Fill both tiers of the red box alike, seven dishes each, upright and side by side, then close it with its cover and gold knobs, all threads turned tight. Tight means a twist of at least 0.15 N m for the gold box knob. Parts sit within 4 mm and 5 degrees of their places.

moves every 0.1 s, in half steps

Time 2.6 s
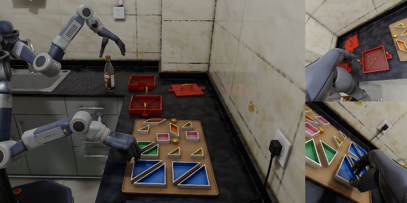C526 R481653437532595498595468496011t515533624i524559626m506559625r490540566l478539560e367641427 L449588561500600500406500465096t515512623i521394624m504394625r487393622l472396602e380590521

Rt500502500i500500499m501500500r500500499l500501500
Ri500502501m500501501r500500501
Ri500502501r500500501
R496496501
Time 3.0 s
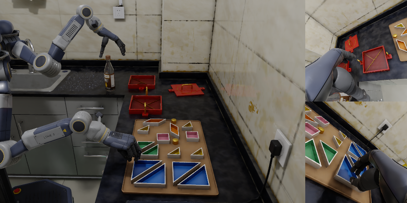C526 R481653437532595498595468496009t515535624i524559626m506559625r490540566l478539560e367641427 L449588561500600500406500465096t515512623i521394624m504394625r487393622l472396602e380590521

hold
hold
R497500501
R497516503
R497532503502500501500
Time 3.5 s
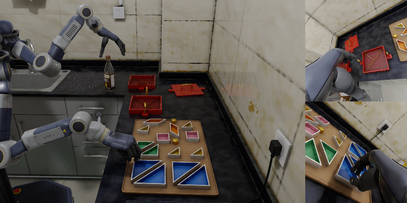C526 R480655437532595498595468496009t515535624i523559625m506559626r490540566l478540560e367641427 L449588561500600500406500465096t515512623i521394624m504394625r487393622l472396602e380590521

R497536501
R497532501
R497526501
R497518501
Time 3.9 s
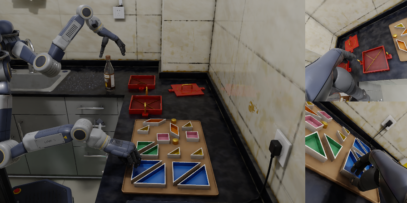C526 R480662437531595499595469495009t515535624i523559625m506559626r490540566l478540560e365643430 L449588561500600500406500465096t515512623i521394624m504394625r487393622l472396602e380590521

R497508501
hold
hold
Rt500505500i500495500m500495500
hold
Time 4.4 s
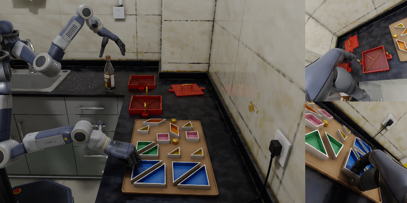C526 R480664437531595499595469495007t515536624i523558626m506558626r490540566l478540560e364644431 L449588561500600500406500465096t515512623i521394624m504394625r487393622l472396602e380590521

Rt500505500i500495500m500494500
Rt500505500i500494500m500494500
Rt500504498i500498499m500497498
Rt501512495i499495497m500495496r500500497l501500498
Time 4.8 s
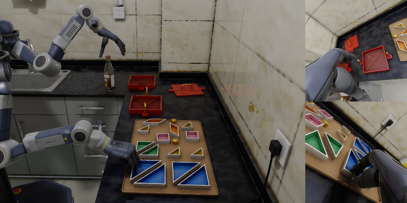C526 R480663437532595499595468495000t515539625i524554626m506554627r490540566l478540560e364644431 L449588561500600500406500465096t515512623i521394624m504394625r487393622l472396602e380590521

Rt502519491i498492495m499492494
Rt502519492i498491496r500500497l501500497
R497486501m499491495r500500497
R497466501r500500497l501500498
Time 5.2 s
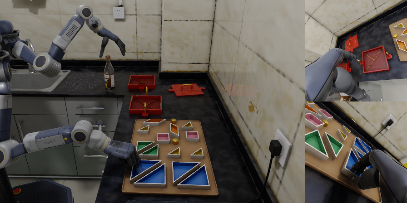C526 R480663438531595499595469495000t515541623i524554625m506554625r490540563l479540557e364644431 L449588561500600500406500465096t515512623i521394624m504394625r487393622l472396602e380590521

R503442510500496500500r500500497l500500498
R514420526501490498500r500500497l500500498e541468459
R529424552499486497500e558460461
R543448580498482499500t502517493i497490496r500501497l500501498
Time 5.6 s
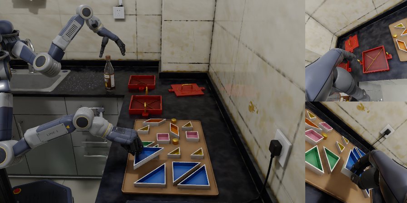C526 R484649443532595501595468501000t515541623i524554625m506554625r490540559l479540554e373638424 L448588561500600500406500465096t515512623i521394624m504394625r487393622l472396602e380590521

R551472600500480500500
R551486604500482500500
R549492605501482498500r499501499l500501498
R546496607501480498500e571470522
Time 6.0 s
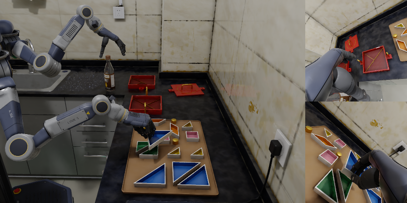C526 R496645466531595505594469515000t515541623i524554625m506554625r490541557l479541552e389631425 L449588561500600500406500465096t515512623i521394624m504394625r487393622l472396602e380590521

R541496609501480498500e569468528
R536498612501482498500r500501499e566470537
R529498613501482498500e559472543
R522498615501480498500e555474548
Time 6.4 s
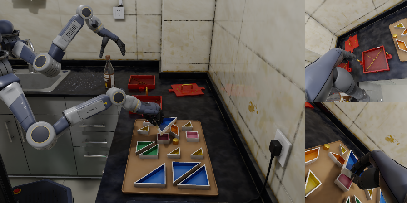C526 R505645490530595510591469529000t515541623i524554625m506554625r490542556l478541551e404624433 L449588561500600500406500465096t515512623i521394624m504394625r487393622l472396602e380590521

R515496617501480498500e550476553
R507498616501482498500e544476557
R501498616501482498500e539476560
R492498618501480498500e534478562 L496500501
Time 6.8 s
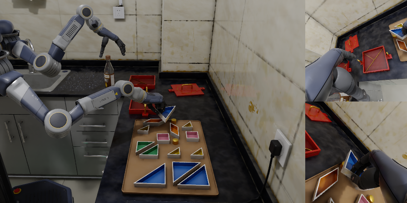C526 R507645516528595514586469541000t515541623i524554625m506554625r490542556l478541551e414619445 L449588561500600500406500465096t515512623i521394624m504394625r487393622l472396602e379590521

R485498618501480498500e529480563
R482498616501482498500e526478566
R478498615501482498500
R474498614501480498500
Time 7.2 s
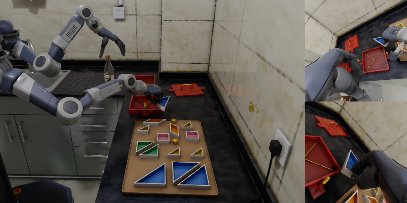C526 R504645542526595518578468553000t515541623i524554625m506554625r490542556l478541551e420614459 L449588561500600500406500465096t515512623i521394624m504394625r487393622l472396602e379590521

R471506611500482500500
R469516604501482498500
R475526580501484498500
R484530547501490498500
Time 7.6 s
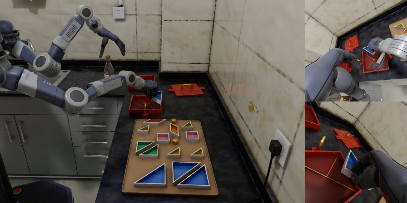C526 R499649564523595521570469564000t515541623i524554625m506554625r490542556l478541551e421611474 L448588561500600500406500465096t515512623i521394624m504394625r487393622l472396602e379590521

R491524520501494498500
hold
R498500499
hold
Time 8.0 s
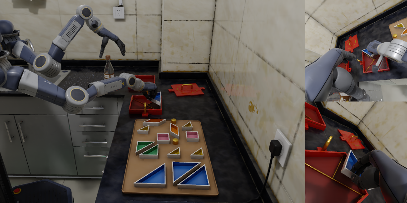C526 R498653566523595522568468566000t515541623i524554625m506554625r490542556l478541551e420612476 L448588561500600500406500465096t515512623i521394624m504394625r487393622l472396602e379590521

hold
R494504500506498494500
R492512499510496489500
R492522497
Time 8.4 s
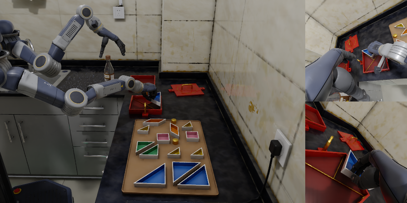C526 R498654567527593526566463565000t515541623i524554625m506554625r490542556l478541551e419614475 L448588561500600500406500465096t515512623i521394624m504394625r487393622l472396602e379590521

R496526499503500497500e497506503
R497528501
R500526500
R497520501
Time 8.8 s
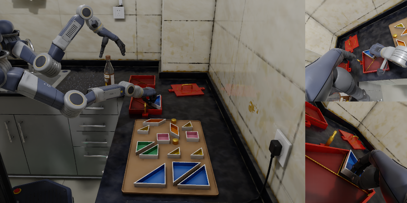C526 R498660567528592527566461565000t515541623i524554625m506554625r490542556l478541551e418616475 L448588561500600500406500465096t515512623i521394624m504394625r487393622l472396602e379590521

R496514499
R494508500
R494504500
hold
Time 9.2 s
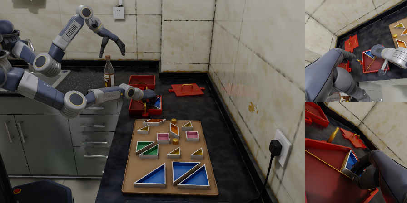C526 R498663567528592527566461565000t515541623i524554625m506554625r490542556l478541551e417616476 L448588561500600500406500465096t515512623i521394624m504394625r487393622l472396602e379590521

Ri497489495m500491496r500501500
hold
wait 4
R494498500
hold
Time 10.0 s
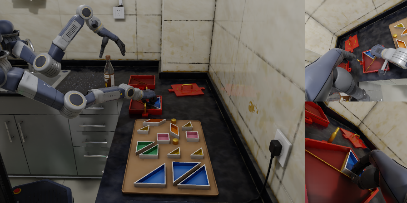C526 R498663567528592527566461565000t515541623i522554625m507554625r490543556l478542551e417617476 L448588561500600500406500465096t515512623i521394624m504394625r487393622l472396602e379590521

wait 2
Rt501508497i500495498m499496498
Rt501500500i500499500m500499500
Rt500499500i500501500m500501500
Rt500498500i500503500m500503500
Rt500497500i500503500m500503500
Ri499502500m500502500
Rm500502500
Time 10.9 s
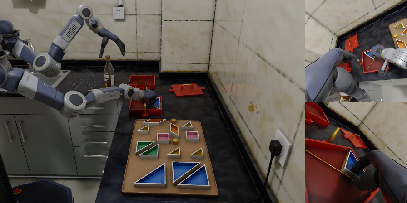C526 R498663567528592527566461565006t515536624i522558625m507558626r490543556l478542551e417617476 L448588561500600500406500465096t515512623i521394624m504394625r487393622l472396602e379590521

Rt500499500i500501500m500502500r500500503l501498503
Rt500499500i501501500r500498506l500498505
R496496499r500499504l500499504
R496486499t500499501i501501500r500498505l500500502 L491498508499500502500
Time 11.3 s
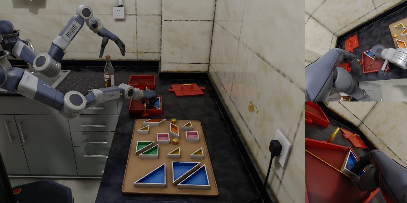C526 R497663567528592527566461565008t515535624i523559625m507559626r490542561l478540556e417617476 L448588561500600500406500465096t515512623i521394624m504394625r487393622l472396602e379590521

R496466499r500498504l500500502 L480498521498500506500
R505452485497508503500t500499500 L467498542494500513500
R519446456493526508500r500500502 L452498562492500518500e521468526
R534454425492542510500l501500502 L441500575490500522500e519442519
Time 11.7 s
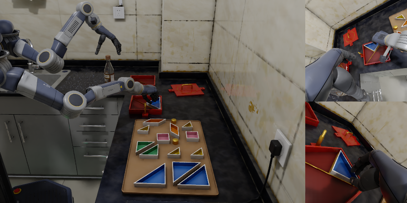C526 R501653560527594521575466557010t515535624i524559625m507559626r490540565l478540557e418615473 L440588572489599495407488465096t515512623i521394624m504394625r487393622l472396602e382586524

R543470405492550512500e511488480 L435500579492500525500e515428518
R543488392493552515500r500500501e510484482 L436500577491500527500e515424524
R541492387493552515500l500500501 L439500574492500525500e511422529
R533498384493552515500 L448504565493500521500e507438528
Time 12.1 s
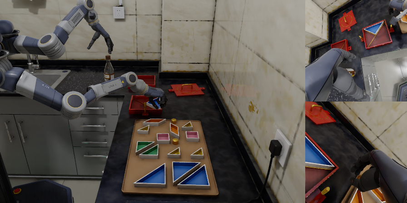C526 R510651535522597506594477525010t515534624i524559625m507559626r490540566l479539559e420613468 L426589588471595488411469467096t515512623i521394624m504394625r487393622l472396602e385570529

R522498385495552515500 L461508546495500515500e504452525
R509498381499552516500 L476506526499500510500e503476516
R496498380501552517500 L490502509e502492507
R484500380501552517500
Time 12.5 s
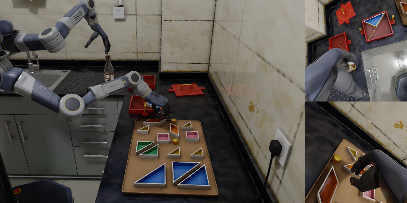C526 R511651509511599499598489486010t515534624i524559625m507559626r490540566l479539559e420613461 L422590593465593487413462467096t515512623i521394624m504394625r487393622l472396602e386563532

R470500382501552517500
R459500385502552518500 L496498501
R451500390505552516500
R445502395507550515500e483516458
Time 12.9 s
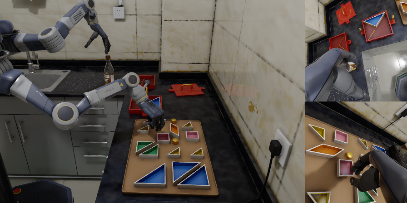C526 R502651484500600501586501449010t515534624i524559625m507559626r490540566l479539559e417617452 L422590593465593487413463467096t515512623i521394624m504394625r487393622l472396602e385563532

R443504400507548515500e481516458
R450510417506542513500e481516468
R462512445506530508500
R476510471504516506500
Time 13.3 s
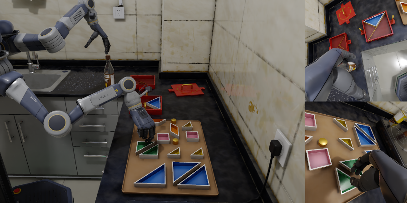C526 R492653469494599508568510428010t515534624i524559625m507559626r490540566l479539559e412621445 L422589593465593487413463467096t515512623i521394624m504394625r487393622l472396602e385563532

R489504490501506504500
R496500499
L497500501
hold
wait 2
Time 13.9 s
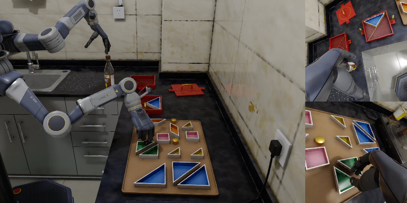C526 R492653468492599508567511427010t515534624i524559625m507559626r490540566l479539559e412621444 L422590593465593487413463467096t515512623i521394624m504394625r487393622l472396602e385563532

R499498502 L495498502
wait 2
L496500501
hold
R497502501
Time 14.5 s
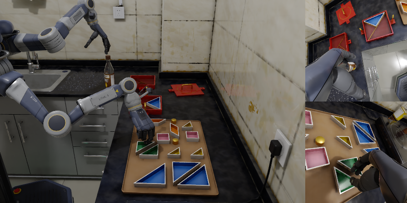C526 R492653468492599508567511427010t515534624i524559625m507559626r490540566l479539559e412621445 L422590593465593487413463467096t515512623i521394624m504394625r487393622l472396602e385563532

R497516501501500498500
R497532503
R497536503
R497532503
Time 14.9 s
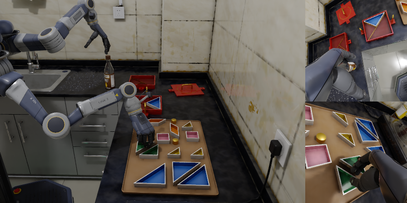C526 R492659468493599508567511427010t515534624i524559625m507559626r490540566l479539559e411623445 L422590593465593487413463467096t515512623i521394624m504394625r487393622l472396602e385563532

R496526501
R497518501
R497512501
Rm500503501
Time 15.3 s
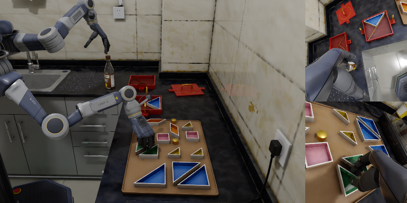C526 R492662468494600508567510427008t515534624i524559625m506557624r490540566l479539559e410624446 L422589593465593487413463467096t515512623i521394624m504394625r487393622l472396602e385563532

hold
Rm500505502
R496504501
R496480501m500506502
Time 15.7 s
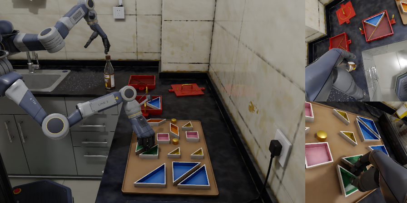C526 R492662468494600507567510427009t515534624i524559625m506557624r490540566l479539559e410624446 L422590593465593487413463467096t515512623i521394624m504394625r487393622l472396602e386563532

R496454501m500505502
R498448499m500501500
R496464499m500498500
R496482499
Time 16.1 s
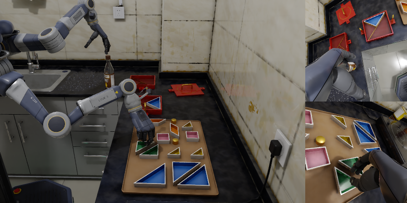C526 R492654468493599508567511427010t515534624i524559625m506561626r490540566l479539559e412622445 L422590593465593487413463467096t515512623i521394624m504394625r487393622l472396602e385563532

hold
hold
hold
R497516503e502498501
